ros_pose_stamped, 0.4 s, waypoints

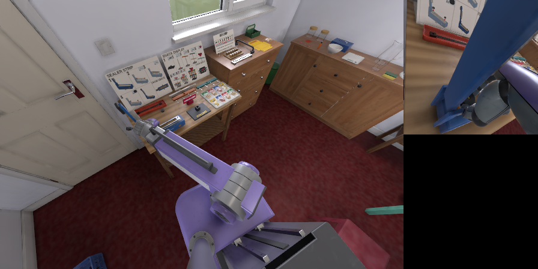R 634 218 90, 10 7 -99, 87 -49 5, 22, tips 12 28 122, 23 65 123, 5 64 122, -8 29 71, -16 30 61. Base. Camera 19 142 831, 49 -23 -84, -43 -90 0
pose: {position: {x: 0.6345, y: 0.2178, z: 0.0904}, orientation: {x: -0.861, y: -0.505, z: -0.062, w: 0.005}}
gripper: {position: 0.0222}
thumb: {thumb_x: 0.0118, thumb_y: 0.0277, thumb_z: 0.1219}
index: {index_x: 0.0234, index_y: 0.0653, index_z: 0.1226}
middle: {middle_x: 0.0053, middle_y: 0.0643, middle_z: 0.1218}
ring: {ring_x: -0.0084, ring_y: 0.0294, ring_z: 0.0711}
little: {little_x: -0.0164, little_y: 0.0302, little_z: 0.0606}
base: {forward: 0.0000, left: 0.0000, turn_left: 0.000}

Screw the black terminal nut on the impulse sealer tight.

pose: {position: {x: 0.6349, y: 0.2179, z: 0.0895}, orientation: {x: -0.680, y: -0.731, z: -0.054, w: 0.025}}
gripper: {position: 0.0316}
thumb: {thumb_x: 0.0142, thumb_y: 0.0226, thumb_z: 0.1209}
index: {index_x: 0.0234, index_y: 0.0706, index_z: 0.1225}
middle: {middle_x: 0.0057, middle_y: 0.0713, middle_z: 0.1218}
ring: {ring_x: -0.0084, ring_y: 0.0300, ring_z: 0.0728}
little: {little_x: -0.0165, little_y: 0.0307, little_z: 0.0637}
base: {forward: -0.0003, left: -0.0005, turn_left: 0.000}
